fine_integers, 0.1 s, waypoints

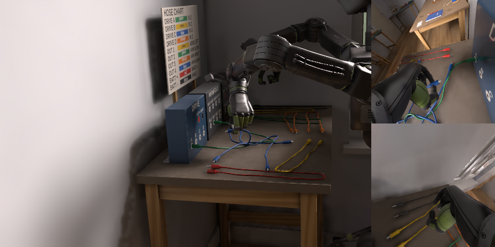R 440 -401 124, 16 -18 -97, -74 -67 1, 9, tips 17 30 106, 18 64 108, 6 44 74, -10 41 66, -22 39 60. L 472 191 70, 17 3 -99, 44 -90 4, 1, tips 18 -35 106, 19 -56 108, 6 -45 63, -10 -42 56, -22 -42 50. Base. Camera 143 1615 504, 32 -91 -26, -95 -31 -7
43990,-40083,12429,27650,-12166,3292,856,1725,3036,10608,1771,6433,10813,647,4351,7378,-973,4051,6556,-2151,3901,5965,47198,19142,6980,30430,7107,2702,69,1765,-3472,10559,1864,-5578,10757,649,-4503,6287,-1035,-4196,5594,-2196,-4204,5048,0,0,0

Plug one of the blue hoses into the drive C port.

43941,-40027,12470,27653,-12166,3285,932,1686,2946,10686,1769,6413,10812,645,4358,7395,-975,4051,6538,-2128,3904,5970,48216,18610,6417,30683,4992,2731,0,1935,-4747,9895,2174,-4166,9871,650,-4432,6253,-1057,-4219,5582,-2155,-4204,5032,1,35,3
